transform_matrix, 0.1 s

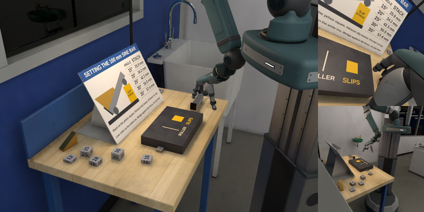R 177 -249 1022, 1 0 -100, 37 -93 0, 72, tips 15 -12 123, 16 105 124, 6 43 74. Base. Camera 647 807 1596, -23 -85 -46, -97 25 2
matrix: 0.931 0.366 0.005 0.177 0.366 -0.931 0.003 -0.249 0.006 -0.001 -1.000 1.022; gripper: 0.072; thumb: 0.015 -0.012 0.123; index: 0.016 0.105 0.124; middle: 0.006 0.043 0.074
base: 0.000 0.000 0.000

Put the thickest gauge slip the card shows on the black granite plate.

matrix: 0.931 0.365 0.005 0.177 0.365 -0.931 0.002 -0.249 0.005 0.000 -1.000 1.022; gripper: 0.071; index: 0.016 0.106 0.124
base: 0.013 0.001 0.118
